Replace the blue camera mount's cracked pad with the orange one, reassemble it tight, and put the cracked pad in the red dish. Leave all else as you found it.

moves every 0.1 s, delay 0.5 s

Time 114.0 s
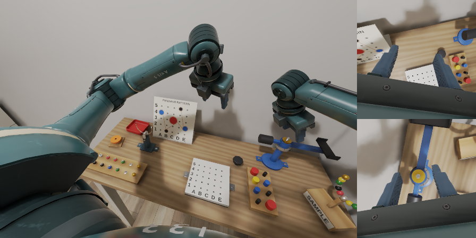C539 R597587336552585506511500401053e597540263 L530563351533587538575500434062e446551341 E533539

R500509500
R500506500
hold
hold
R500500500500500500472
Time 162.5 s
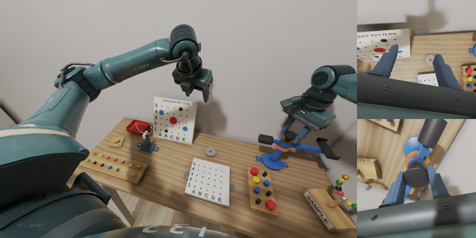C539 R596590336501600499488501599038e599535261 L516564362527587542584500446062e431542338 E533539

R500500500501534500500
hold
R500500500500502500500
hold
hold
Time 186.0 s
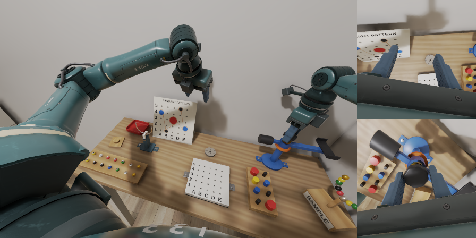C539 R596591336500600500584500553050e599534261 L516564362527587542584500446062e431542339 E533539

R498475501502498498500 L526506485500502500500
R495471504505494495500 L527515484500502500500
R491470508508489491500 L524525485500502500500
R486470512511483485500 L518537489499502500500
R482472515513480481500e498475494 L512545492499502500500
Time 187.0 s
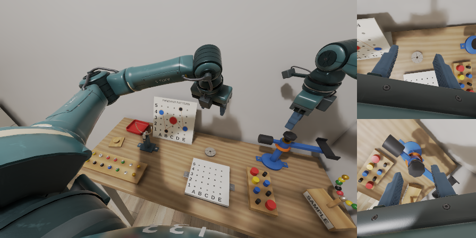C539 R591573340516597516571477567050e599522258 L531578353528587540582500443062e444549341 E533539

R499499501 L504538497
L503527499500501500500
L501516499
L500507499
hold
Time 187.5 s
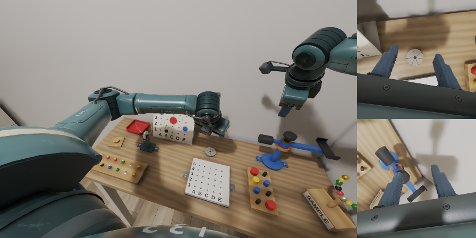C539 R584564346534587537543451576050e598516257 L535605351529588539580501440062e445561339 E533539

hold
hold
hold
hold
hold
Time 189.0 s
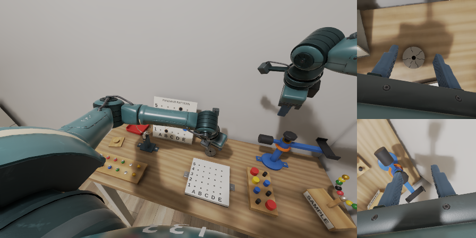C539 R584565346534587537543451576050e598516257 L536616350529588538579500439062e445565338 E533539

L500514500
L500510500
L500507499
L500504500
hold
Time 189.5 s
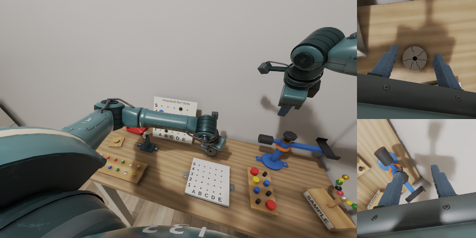C539 R584565346534587537543451576050e598516257 L536622350529588538579500439062e445568337 E533539

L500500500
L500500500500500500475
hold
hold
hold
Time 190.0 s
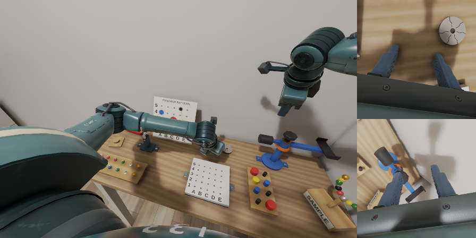C539 R584565346534587537543451576050e598516257 L536626350529588538579500439062e445569336 E533539

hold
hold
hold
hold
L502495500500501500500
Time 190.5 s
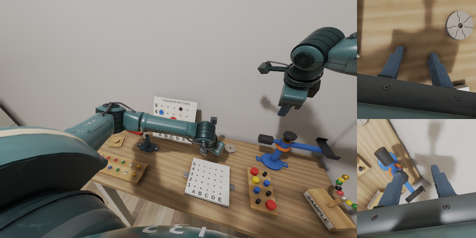C539 R584565346534587537543451576050e598516257 L536626350529588538579500439037e445569336 E533539

L505490501500502500525
L512483502500504499500
L520478503500506499500
L531478505501508499500
L539482507501510500500e530489504
L539491507501509500500
L533499506501507499500
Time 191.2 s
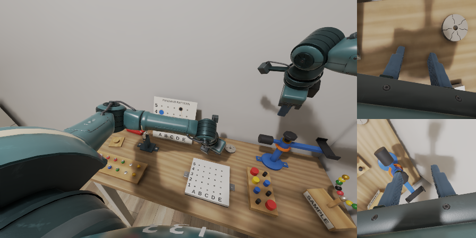C539 R584565346534587537543451576050e598516257 L538622351531588537577500437050e447568337 E533539

L523504504500505499500
L513503503500503499500
L505502501
L501501500
hold
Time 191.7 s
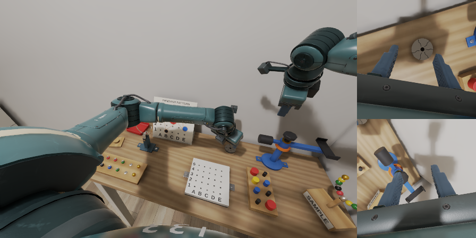C539 R584565346534587537543451576050e598516257 L555615354536587534568500426062e458564338 E533539

hold
L500503500
L500507500
L500513499
L500516499
L500517499
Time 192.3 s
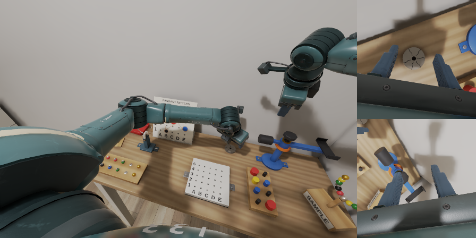C539 R584565346534587537543451576050e598516257 L560616355538586532565500424062e464565337 E533539

L501515500
L500512500
L500507500
L500503500
hold
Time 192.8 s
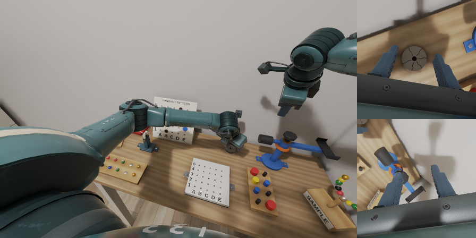C539 R584565346534587537543451576050e598516257 L560623354538586532565500424062e464568336 E533539

hold
L500499500500500500475
hold
hold
hold
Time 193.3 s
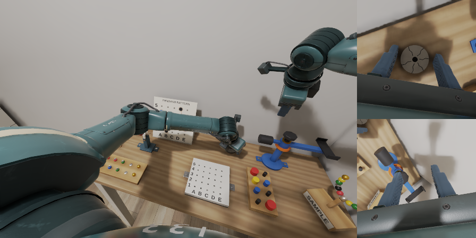C539 R584565346534587537543451576050e598516257 L560626354538586532565500424062e464569336 E533539

hold
hold
hold
hold
L499495500
L498489501
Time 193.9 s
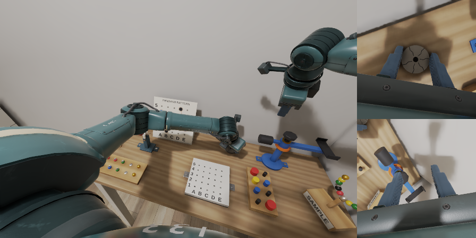C539 R584565346534587537543451576050e598516257 L560626354538586532565500424046e464569336 E533539

L494478502500499500500
L488469504500498501500
L481460506500497501500
L475454508500496500500
L471452509500495500500e475474508
L469452510500494500500
L469451511500494501500
L469451510499494501500
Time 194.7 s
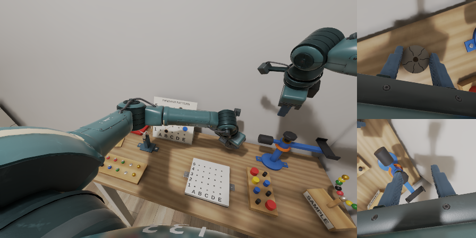C539 R584565346534587537543451576050e598516257 L556615356537587533566500425046e459564338 E533539

L469452510499494500500
L467454511500494500500
L464460512500495500500
L461469513500495500500
L454480514500494500500
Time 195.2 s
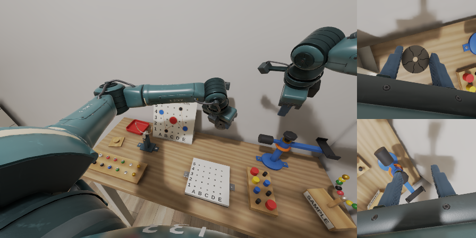C539 R584564346534587537543451576050e598516257 L540589361534586537573500432046e446551341 E533539

L449489516500494501500
L446496517500495501500
L445499517500495500500
L444500517500494500500
L444500518500494500500
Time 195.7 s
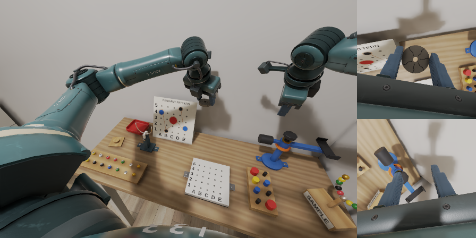C539 R584564346534587537543451576050e598516257 L521568367531586540580500440046e430543338 E533539

L444501518499494500500
L444500518500494500500
L444500517500495501500
L444500517500495501500
L447503517500494500500
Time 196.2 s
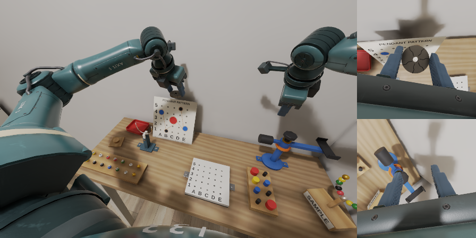C539 R584564346534587537543451576050e598516257 L491566376526586543586500449046e408542327 E533539

L452509515500494500500
L462520511500494500500
L473531508500494500500
L485544505500494500500
L494553502501494500500
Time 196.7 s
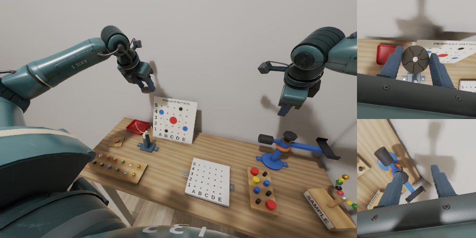C539 R584564346534587537543451576050e598516257 L461566385521587545591500458046e393540313 E533539

L498557500501495501500
L500556499500495500500
L500551499500496500500
L499543500500496500500
L500530500
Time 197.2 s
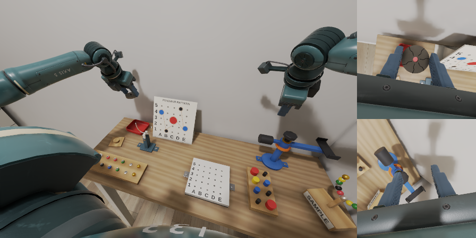C539 R584564346534587537543451576050e598516257 L446579390517587547594500467046e389539307 E533539

L500518500
L500508499
hold
hold
hold
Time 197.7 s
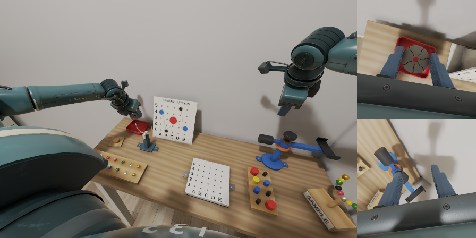C539 R584564346534587537543451576050e598516257 L445609390512587549597500476046e390542310 E533539

L500503500
L500507500500499500500
L500513500
L500516499
L500518499
L500517500
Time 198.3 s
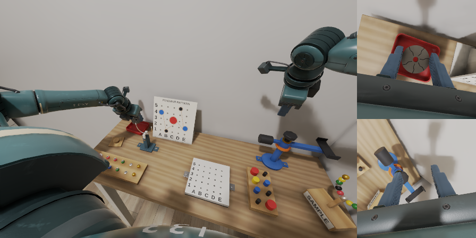C539 R584564346534587537543451576050e598516257 L445612390512587549597500476046e391542310 E533539

L500515500
L500512499
L499508500
L499505500
hold
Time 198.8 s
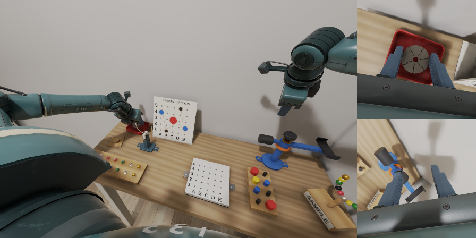C539 R584564346534587537543451576050e598516257 L445620390512587549597500477046e392544312 E533539

hold
L501501500500500500510
L500501500500500500507
hold
hold
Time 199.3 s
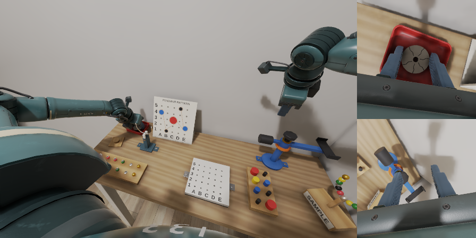C539 R584564346534587537543451576050e598516257 L445625390512587549597500477046e393545313 E533539

L500498500
L500495500
L501488500
L500481500
L498475500
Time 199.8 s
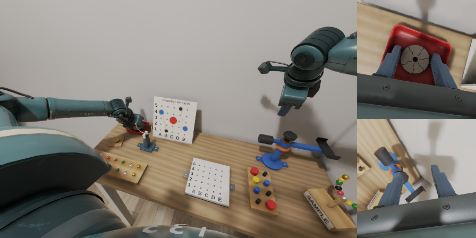C539 R584564346534587537543451576050e598516257 L445625390512587549597500477053e393545313 E533539

L495470501499500502500
L488467501499499505500
L480465500498498507500
L475464497498498510500
L474461494497497513500
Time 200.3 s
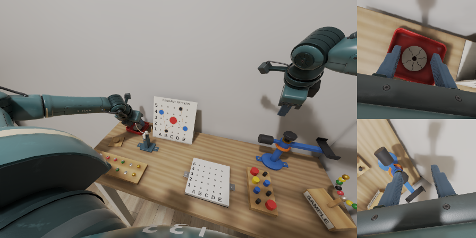C539 R584564346534587537543451576050e598516257 L445617390512587549597500477053e391543311 E533539

L480459490497496514500
L492459484497496514500
L502461480497497514500
L510467480497497513500
L513475484498497510500
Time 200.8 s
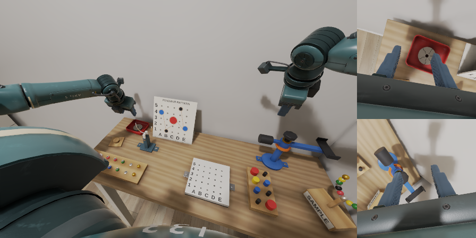C539 R584564346534587537543451576050e598516257 L434598388496589546597515480053e388539307 E533539

L511484489499498507500
L507491493499499504500
hold
hold
hold
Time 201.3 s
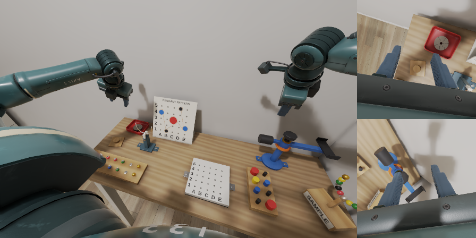C539 R584564346534587537543451576050e598516257 L435579379473587541592536484053e391540311 E533539

L500500500
hold
hold
hold
hold
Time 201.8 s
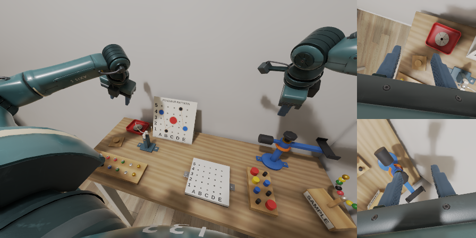C539 R584564346534587537543451576050e598516257 L437577377470587540591539485053e393541313 E533539

hold
hold
hold
hold
hold
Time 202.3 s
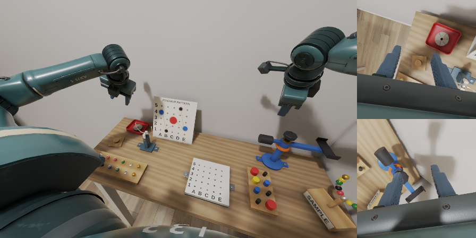C539 R584564346534587537543451576050e598516257 L437577377470587540591539485053e393541313 E533539

done
